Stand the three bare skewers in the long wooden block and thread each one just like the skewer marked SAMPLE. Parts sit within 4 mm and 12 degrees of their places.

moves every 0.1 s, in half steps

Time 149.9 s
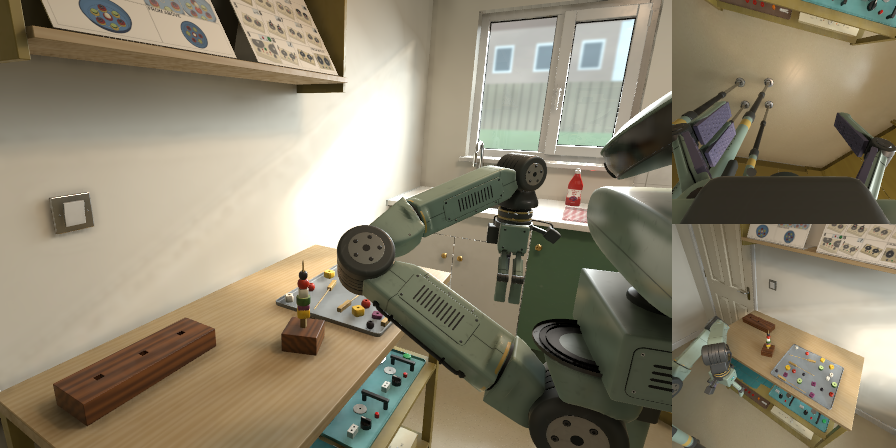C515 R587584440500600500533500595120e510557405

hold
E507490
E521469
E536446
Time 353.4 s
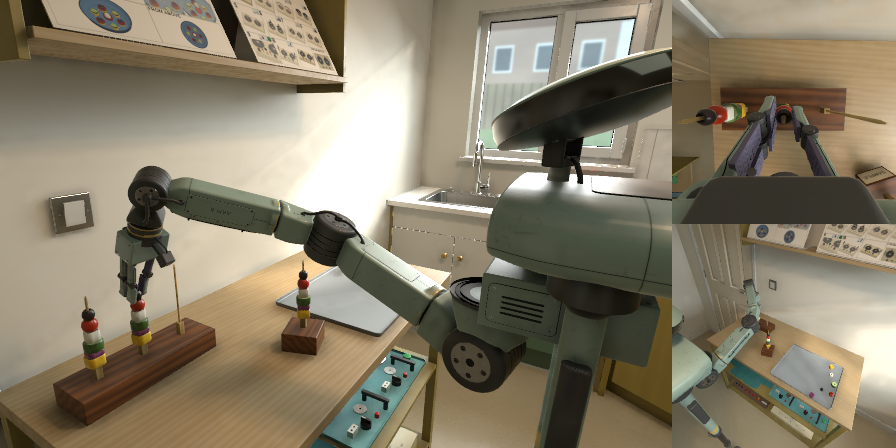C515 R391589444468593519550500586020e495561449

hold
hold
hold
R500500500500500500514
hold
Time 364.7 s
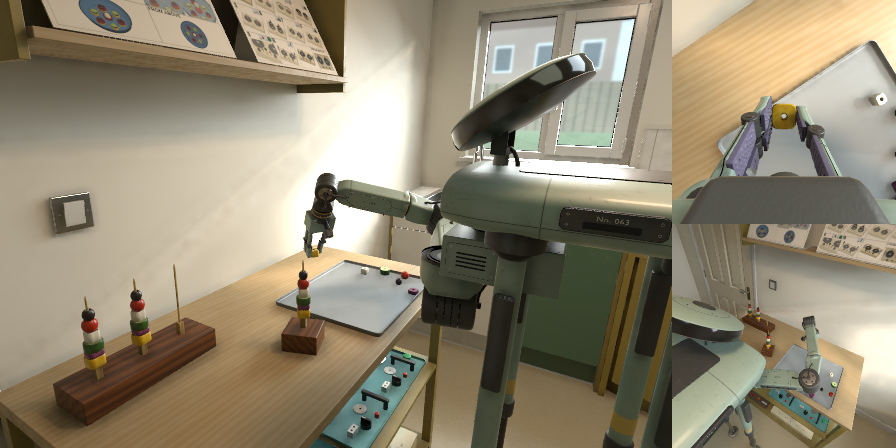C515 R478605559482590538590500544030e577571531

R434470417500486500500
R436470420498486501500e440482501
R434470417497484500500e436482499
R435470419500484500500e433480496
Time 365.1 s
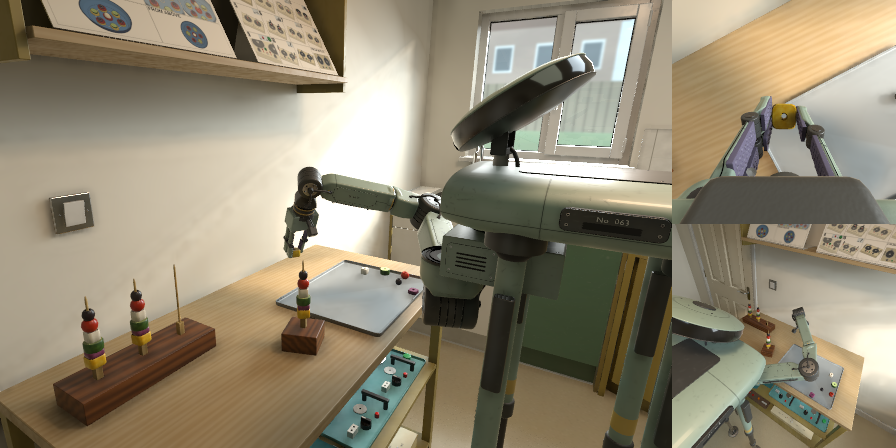C515 R464598542478591536585500553030e564566531

R433470415500484500500
R437470417500486500500
R438470419498486501500
R435470419498484501500
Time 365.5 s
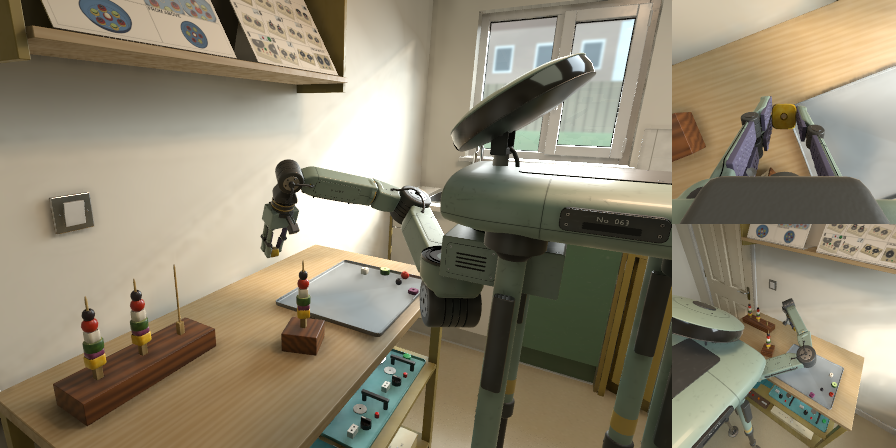C515 R450592524474591533578500563030e549560529

R435470419500486500500
R435470416500486500500
R435470419500484500500
R435472419500484503500
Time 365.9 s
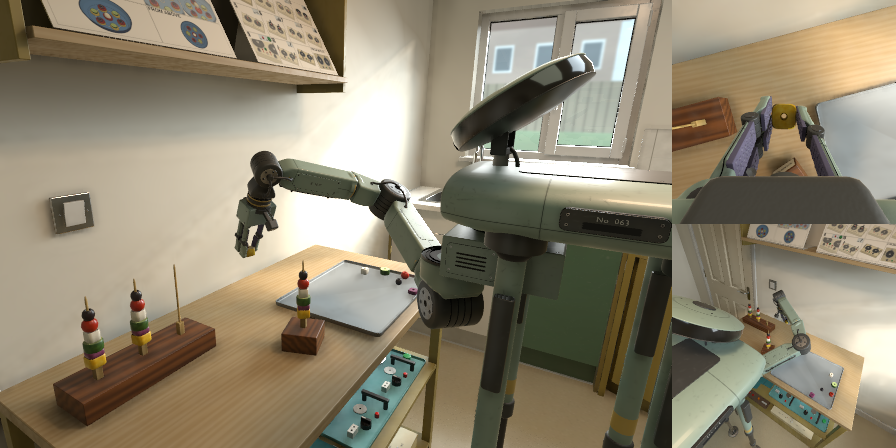C515 R436585506471591530571499571030e533555522

R437472417500486503500
R435470416500484500500
R435468419500484500500e425492453
R435470419501486502500e416512454
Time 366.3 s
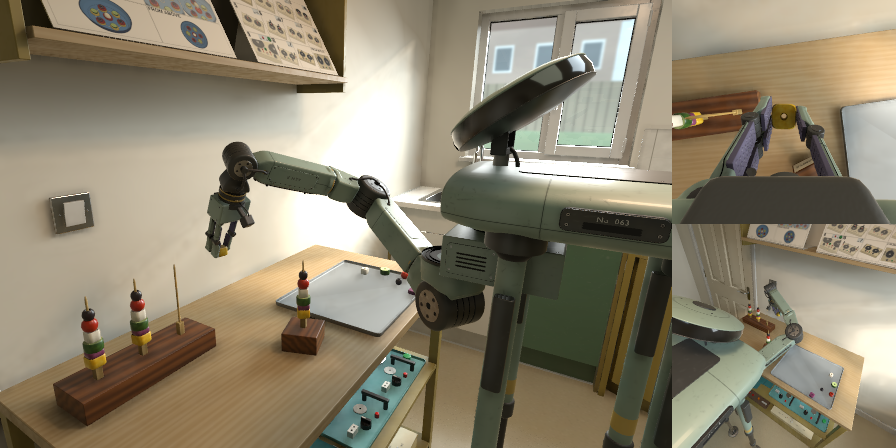C515 R424580490468591527563499577030e517552513

R435472419500486503500e420512449
R436472420498484501500
R440472422501486502500
R453478438501490502500
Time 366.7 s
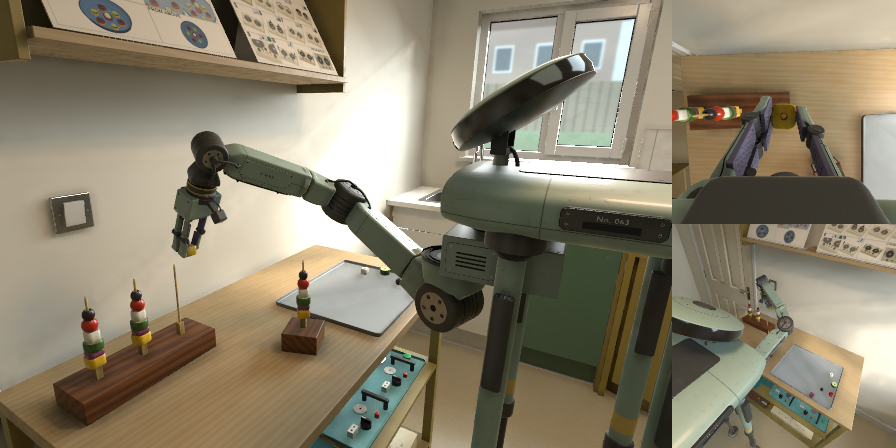C515 R409573471465591522554500584030e502552500

R467484457501492502500
R483492483
hold
hold
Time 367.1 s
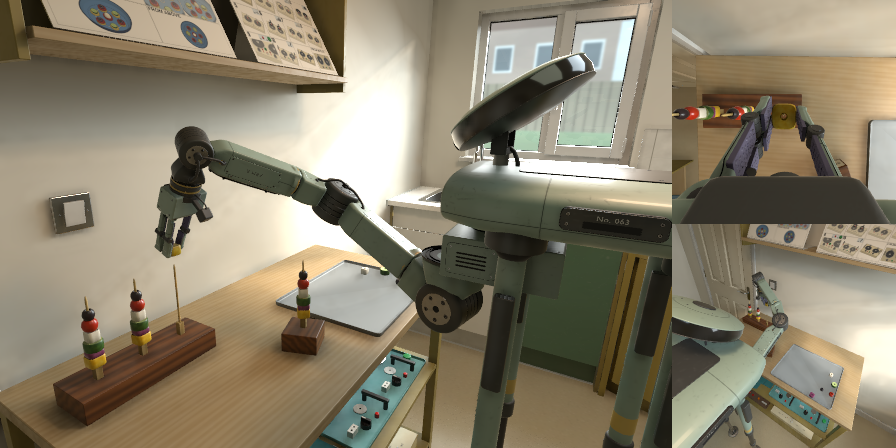C515 R404571465464591522551499586030e497551494

hold
hold
R503518500
R503534500
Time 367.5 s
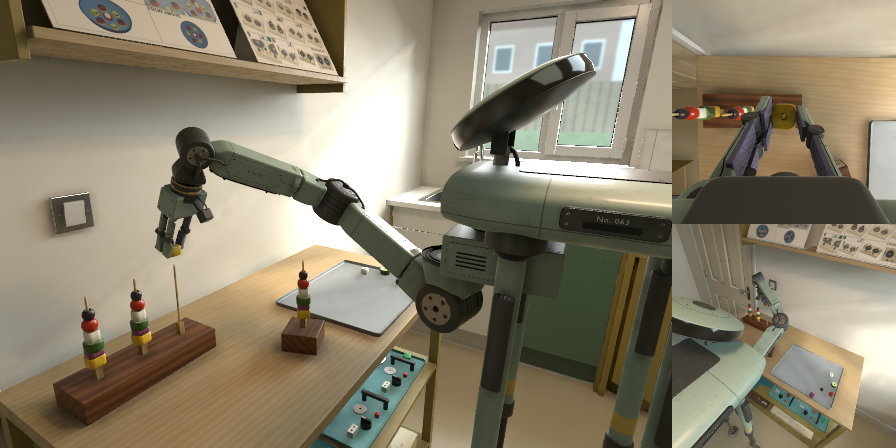C515 R404572465464591522551500586030e498551495

R500540503
R500536503
R502540499
R500550500
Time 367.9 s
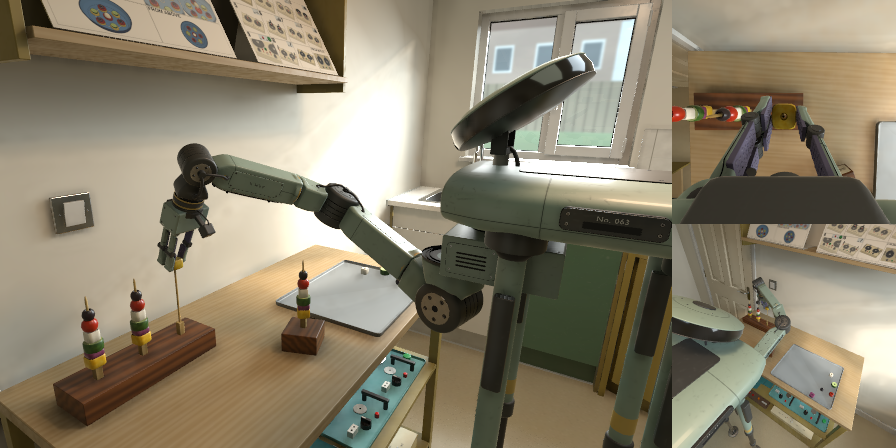C515 R404580465464591522551500586030e498555498

R500564500
R501576502
R502580499500498503500
R500582500501498504500e500542524
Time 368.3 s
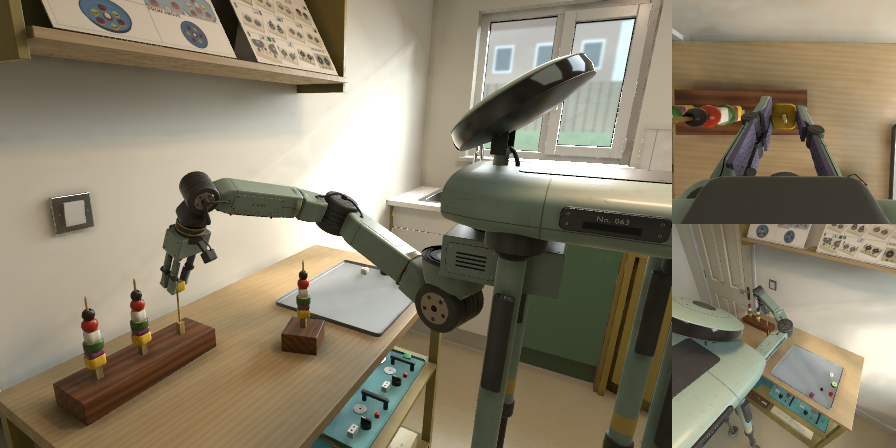C515 R404595466463590522551500586030e499561503

R502582499502500503500e501542522
R502576499e499536516
R502562499501500502500
R500544500
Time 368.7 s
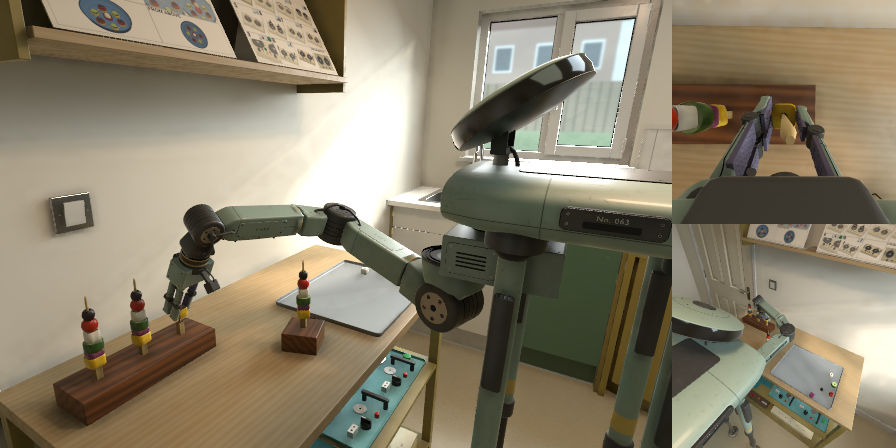C515 R405611465461589523551500586030e498569507

R500522500
hold
hold
R500502500500500500513
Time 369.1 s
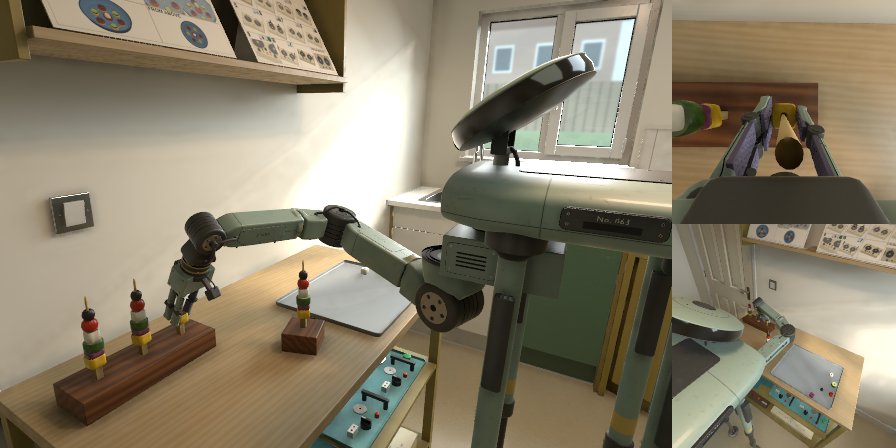C515 R405614465461589523550500586030e499570507

hold
hold
hold
hold
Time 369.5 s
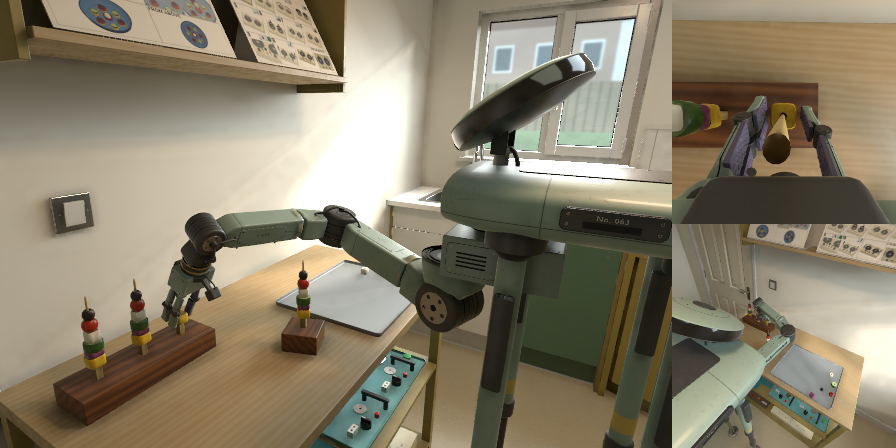C515 R405614465461589523551500586043e499570508

hold
R517488490
R538474481
R560456470499502498500
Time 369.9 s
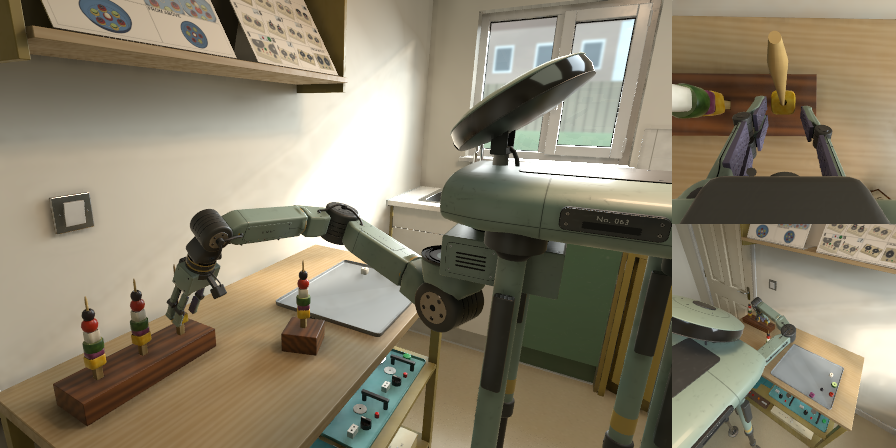C515 R410611463461589523551500586043e500569508

R574446472
R582442491498502497500
R583442520498504497500
R581444541497506495500e560482536
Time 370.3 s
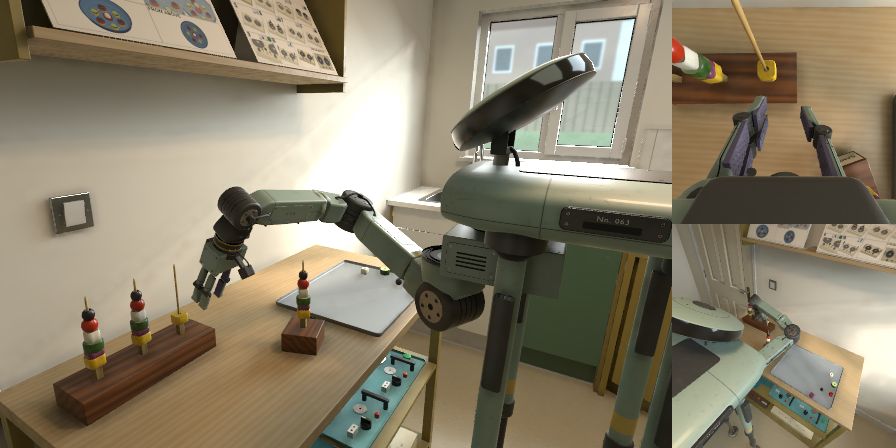C515 R425600462462590523552500585043e509561513

R576446549498504494500
R577446553498504494500
R579446552498504494500
R580446554498506494500
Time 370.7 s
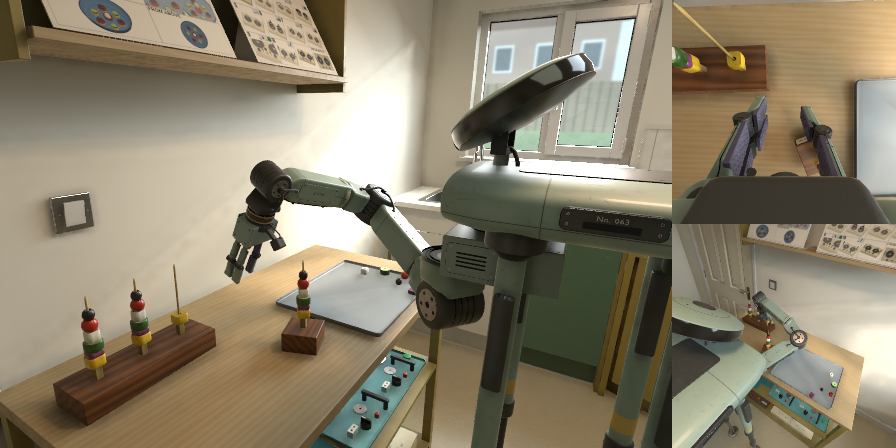C515 R444587474466591522555500584043e524559520

R577448553
R581452555497504495500
R582460557497506495500
R586470559498506494500e596490518
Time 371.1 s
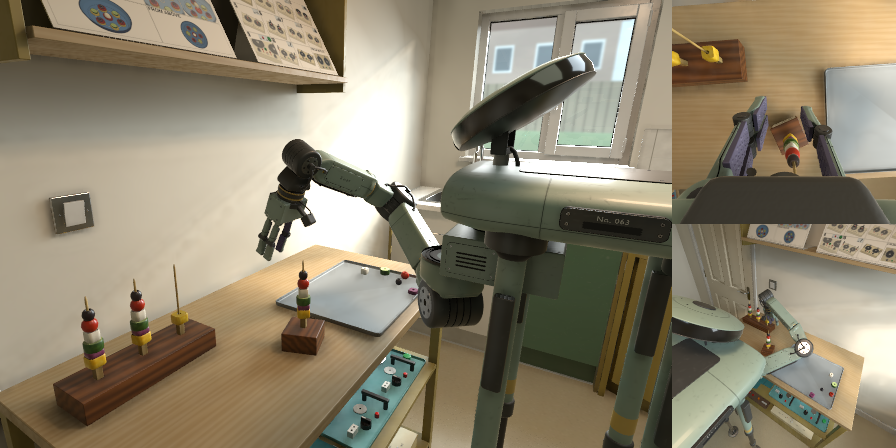C515 R461577485469593521558501582043e540558526

R589482560498506494500e602492513
R592494560498504494500e613500511
R590506561497504495500e615510507
R590520561497506495500e621512498
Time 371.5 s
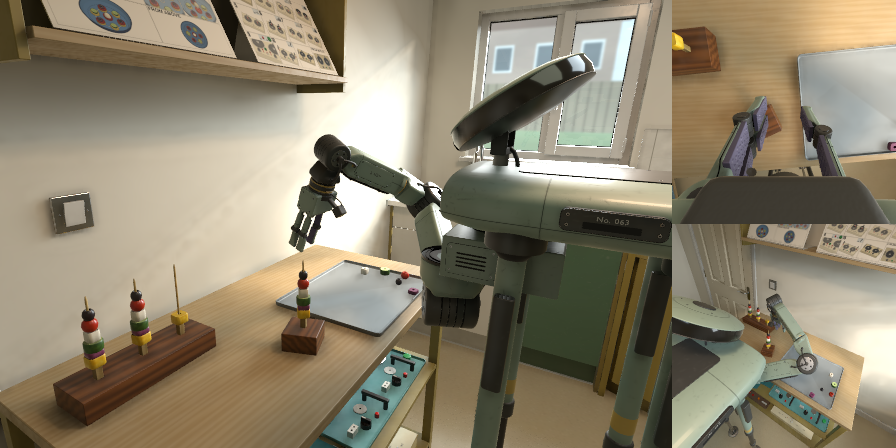C515 R478577496472594521560500580043e563558528

R589532560497506495500e619518492
R584538556497504495500e616520484
R580542554497504495500e611524477
R583546554e610528469
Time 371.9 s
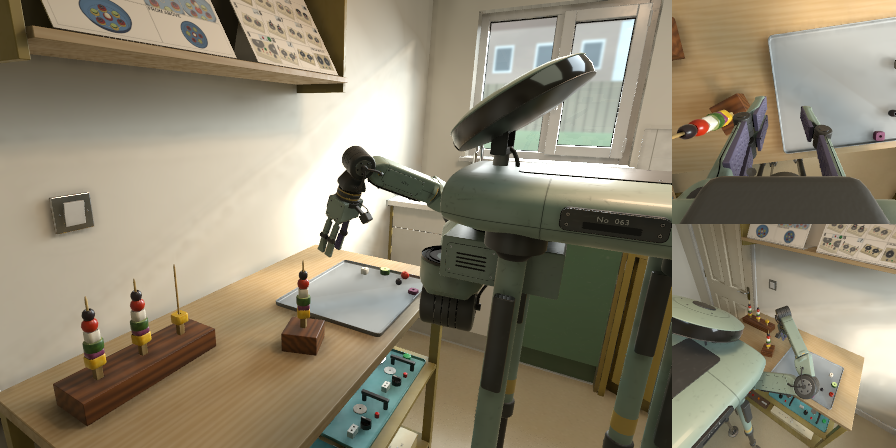C515 R498586510475595519563500578043e589563525

R584546556498504497500e605530462
R583544554497506495500e600522454
R583546554e592522447
R581544553499504496500e581538455
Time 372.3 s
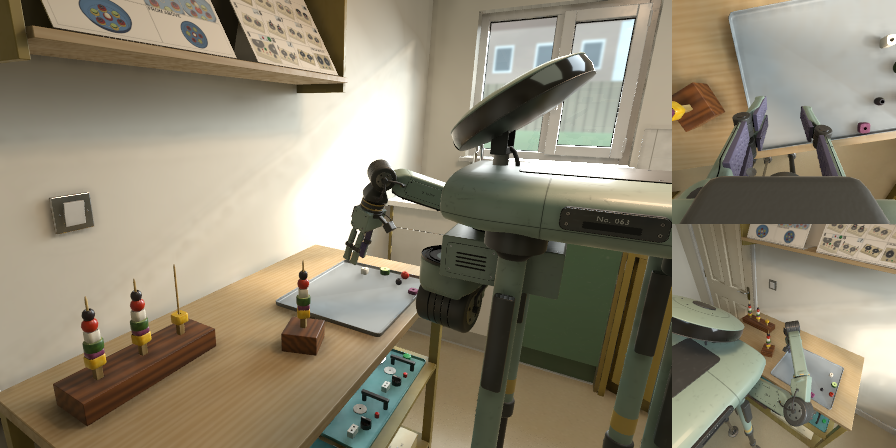C515 R516595521478596518565500576043e611569516

R583544554498504497500e568556461
R581546555497504495500e559556463
R580544554497504495500e552556463
R581544553499506496500e550556460
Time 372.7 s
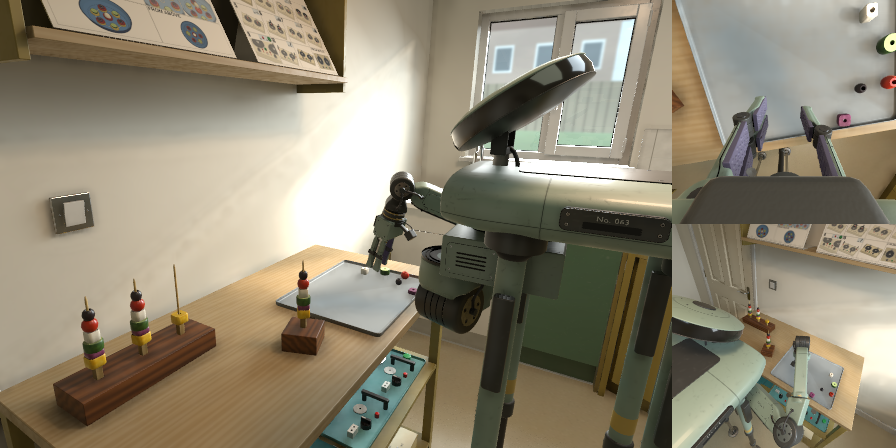C515 R533605533481597516567501574043e625582507

R581546553499506496500e546544455
R580544554498504497500e541526451
R581544555498504497500e531546464
R581544555499504496500e511586485
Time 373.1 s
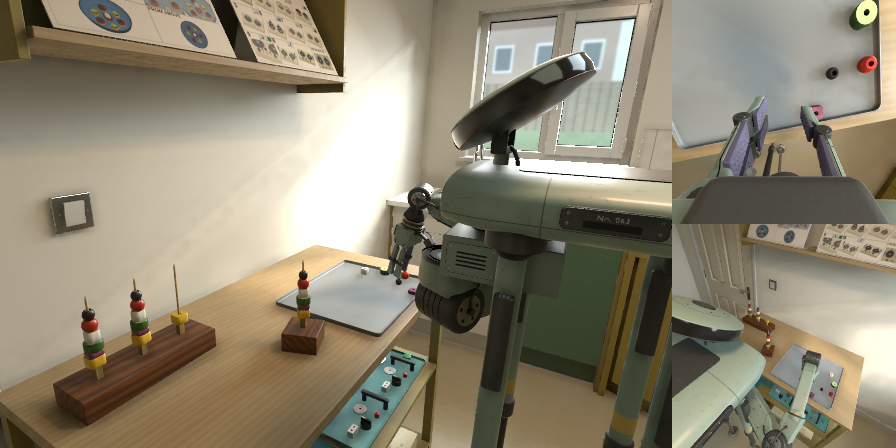C515 R551615545483597515569501572043e634591498

R575542550499504496500e501594492
R559534539498504497500e495574496
R538522527499504496500e493550500
R520512515e490530507
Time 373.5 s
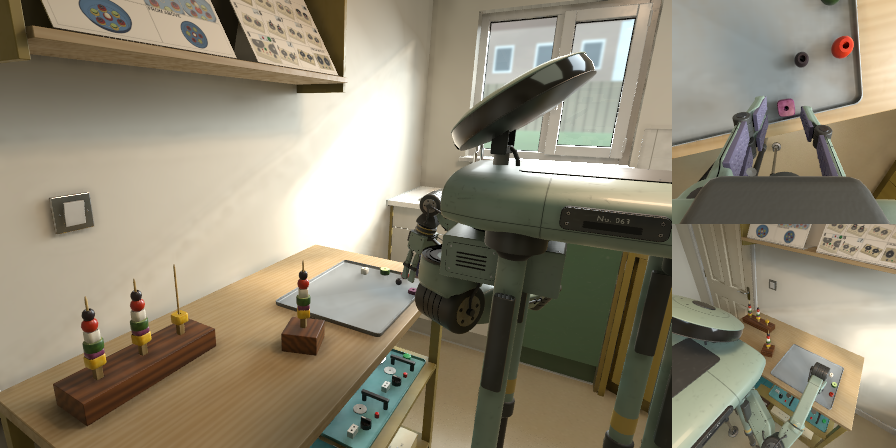C515 R562621552485598514571501571043e633608497

Re495508506
hold
R499498498500500500500
hold
hold
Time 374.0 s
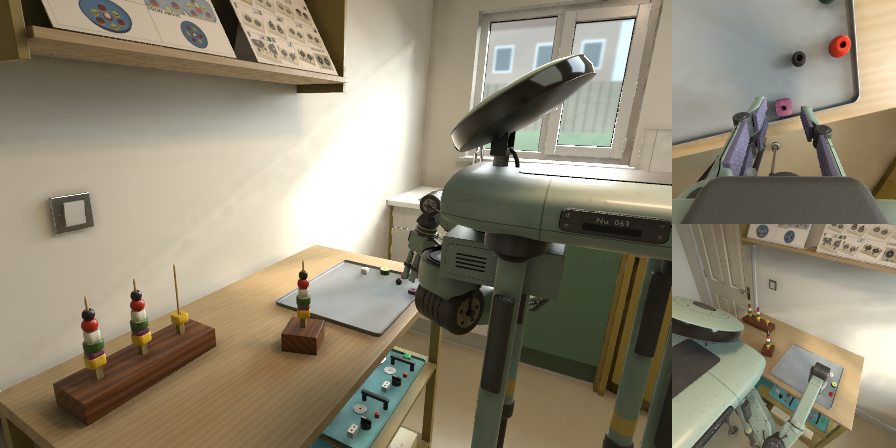C515 R563621552486598515571500570043e633609497

hold
R498516501
R498532501
R499544498e493546493
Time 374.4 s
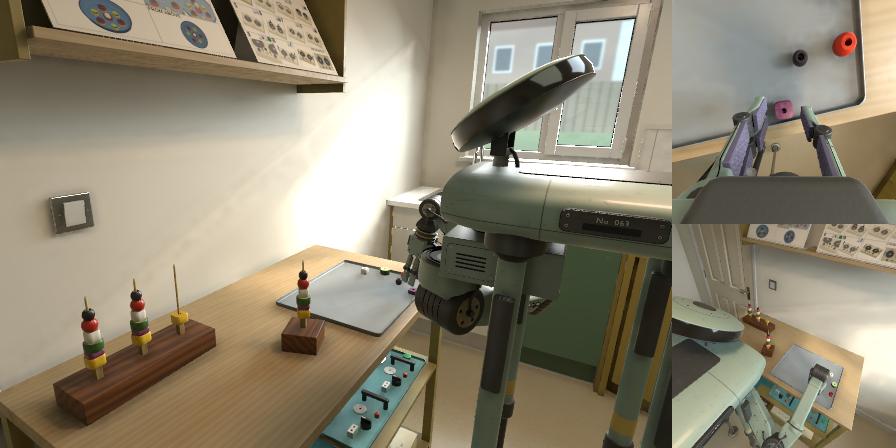C515 R562625552485598515571500570043e633612496

R499546498500502500500e487564492
R500542500e487548495
R500530500
R500516500
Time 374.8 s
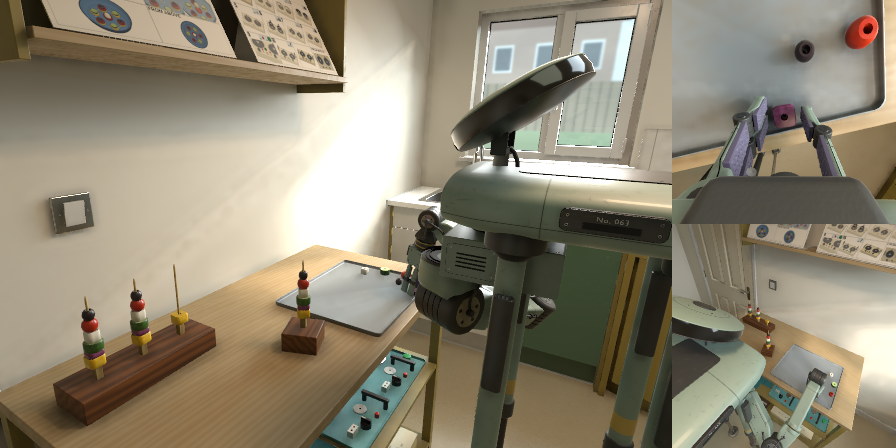C515 R562634552485598515572500570043e631621495

hold
hold
R500500500500500500484
hold
hold
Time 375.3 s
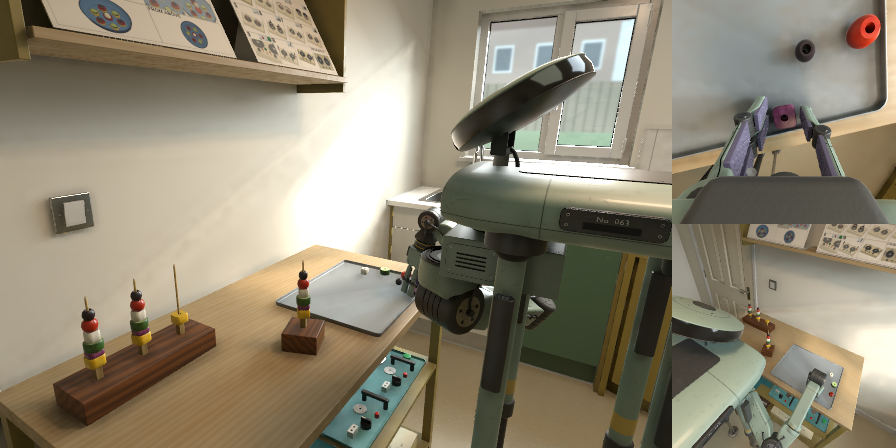C515 R562634552486598515571500570039e631622495

hold
hold
hold
hold
R500500500500500500497
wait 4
R500476500e506470505
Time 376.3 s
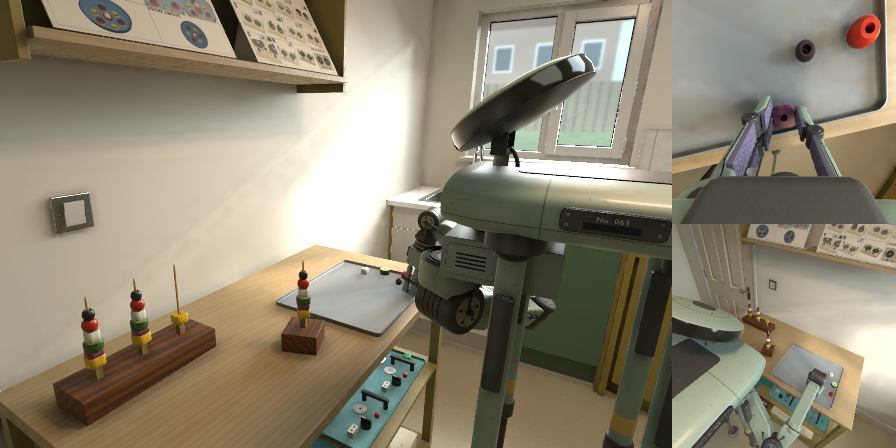C515 R562634552486598515572500570029e631622495

R499450498500498500500e510446510
R483426490e513410515
R461420479500496500500e513380515
R436434465500496500500e508370511
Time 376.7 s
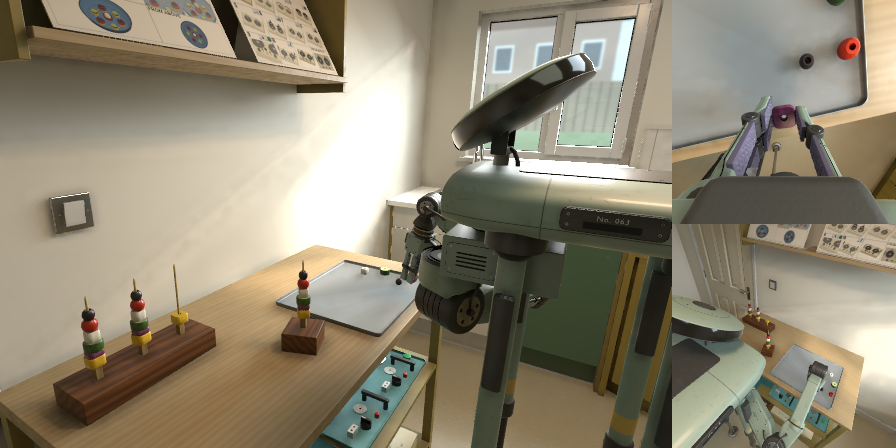C515 R558620550486598515570500571029e633604498

R416454454500496500500e491386519
R408468450500496500500e473426534
R405474449498496501500e459452546
R405474449500494503500e449456549
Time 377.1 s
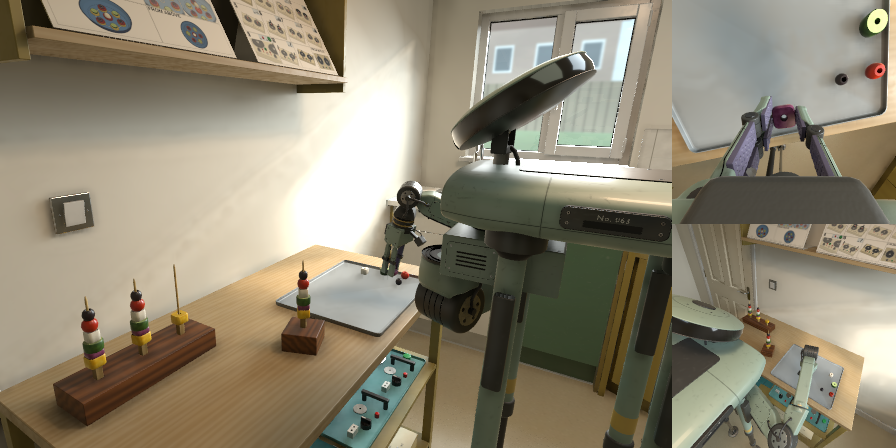C515 R542613541486598515569499573029e628585504

R404472448500494503500e441456552
R407474448498496501500
R407474448498496501500
R408472450501494502500
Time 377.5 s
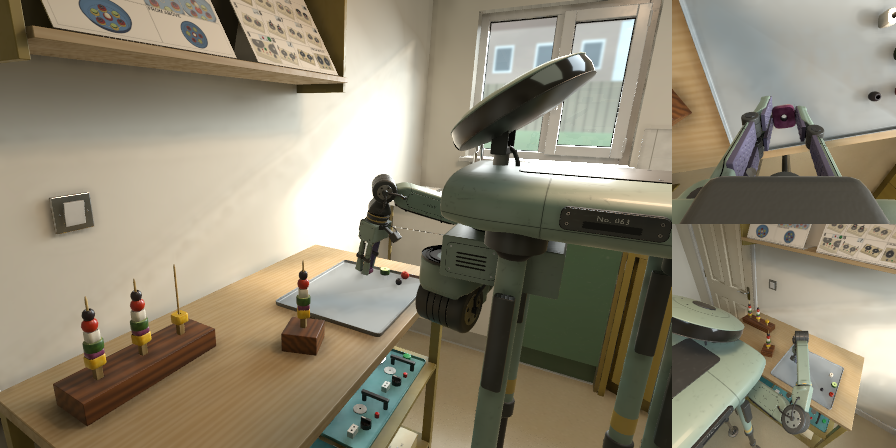C515 R522607530485598514566499575029e614575515

R408472450
R405472449498496501500
R405474449498494501500
R407474451e400466529
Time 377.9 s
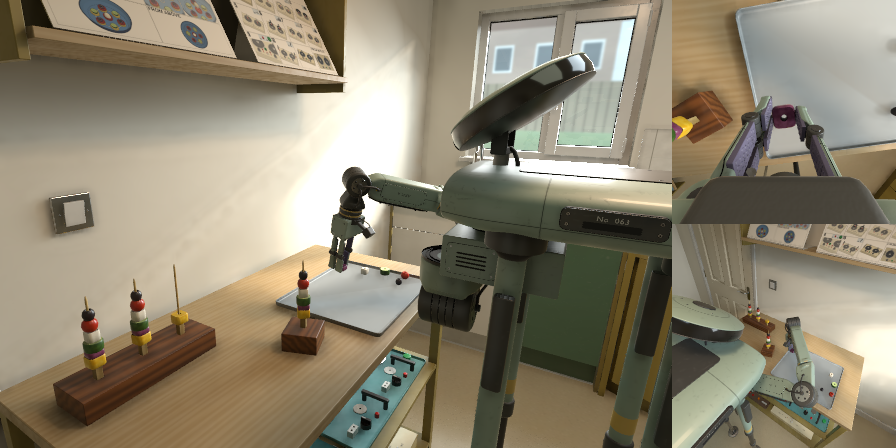C515 R499600518485598513563499577029e595564523

R408472450498496501500
R408472450498494501500
R407472448
R407472448501496502500e390476504
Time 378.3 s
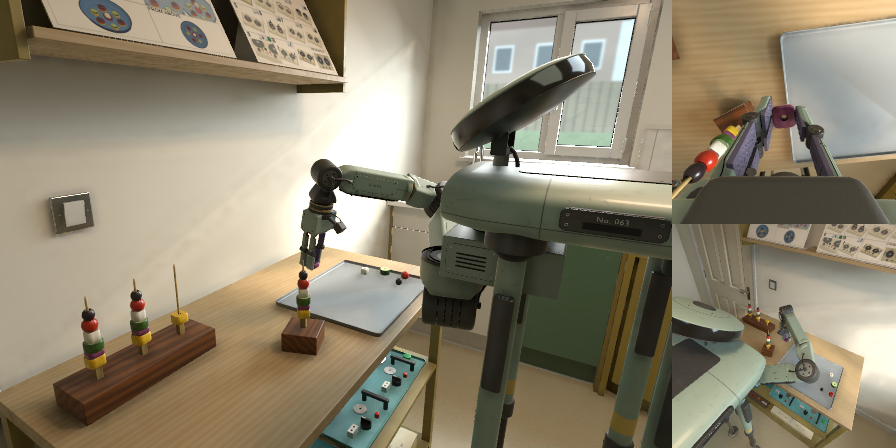C515 R479594507484598512561500579029e572556527

R408472450501496502500e387492504
R407474451500496503500e392488493
R407474451501494502500e397484482
R408472450501494502500e390500483
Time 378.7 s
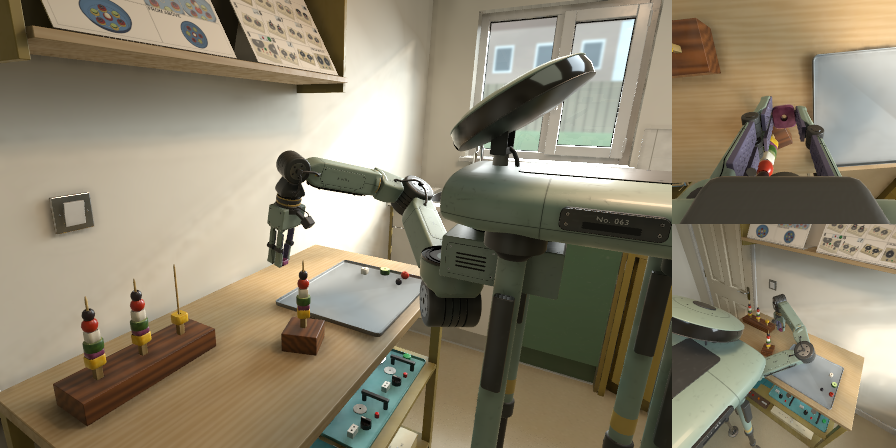C515 R462589498484598512559500581029e548553525

R407472448e389502475
R409474451498496501500
R409474452501496502500
R405472449501494502500
